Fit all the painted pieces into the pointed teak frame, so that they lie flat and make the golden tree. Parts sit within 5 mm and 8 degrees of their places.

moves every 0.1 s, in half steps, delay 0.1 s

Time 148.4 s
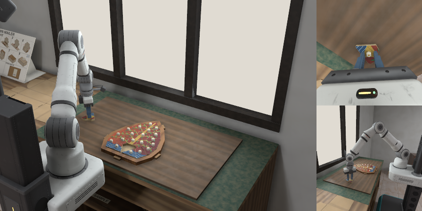C529 R409765704500600500527500404026e410639641

hold
hold
R500500500500500500480
hold
hold
hold
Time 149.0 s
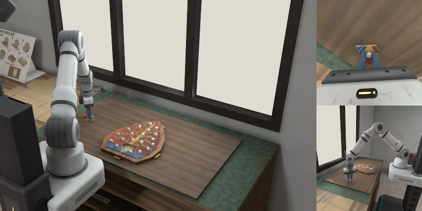C529 R409766704500600501527501404015e410640642

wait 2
R500496500
R500488500
R503476495500496500500
R510454486500484500500
R522438471500468500500
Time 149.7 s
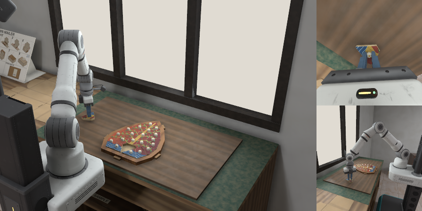C529 R409764704500600501528501404013e410638641

R538436450500446500500
R553450431498428499500
R562472421498414499500
R566490414498406499500
R569498413498404499500
